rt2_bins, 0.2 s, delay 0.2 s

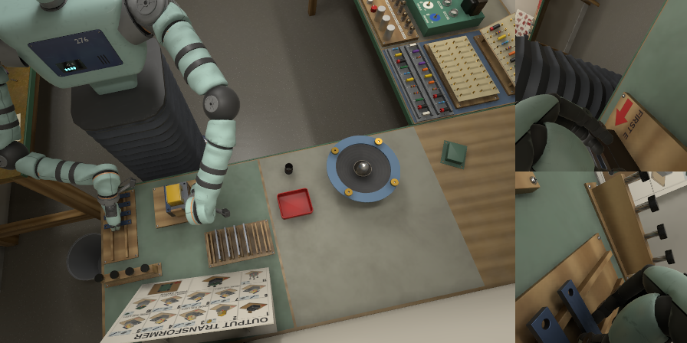R 423 -109 25, 3 -35 -94, 100 2 3, 5, tips 13 26 104, 13 51 105, 5 37 60. L 423 194 89, 4 -29 -96, 100 0 4, 26, tips 13 -20 104, 18 -59 106, 3 -58 106. Base. Camera 776 393 1097, -38 1 -93, 20 98 -7

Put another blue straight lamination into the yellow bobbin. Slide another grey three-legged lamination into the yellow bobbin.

0 127 129 143 128 128 132 255 128 128 128 128 128 128 128 128 127 143 132 130 107 123 147 216 128 128 128 128 130 128 128 129 128 128 128 128
